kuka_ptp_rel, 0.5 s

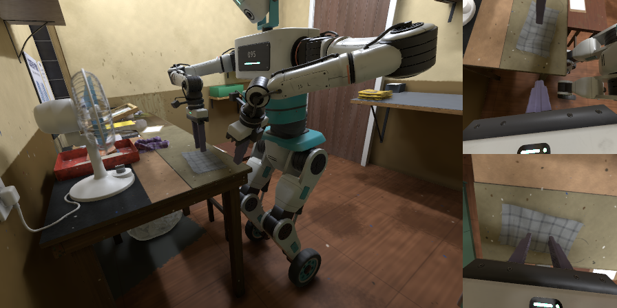R joints 80 30 -94 114 78 -85 87, 372 -79 813, 1 1 -100, -4 -100 -1, 46. L joints 87 71 -104 125 99 -55 -28, 349 179 836, -1 -47 -88, -96 -23 14, 0. Torso joints 324. Base. Camera 707 748 1134, -47 -80 -38, -85 53 -6

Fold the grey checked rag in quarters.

R: PTP_REL {A1 0.36, A2 -0.14, A3 -0.13, A4 0.40, A5 0.05, A6 -0.50, A7 2.22}
L: PTP_REL {A1 0.08, A2 0.79, A3 0.16, A4 0.00, A5 0.58, A6 -0.09, A7 -0.46}
L: GRIP(3.4)
SET_torso({t1 -1.4})
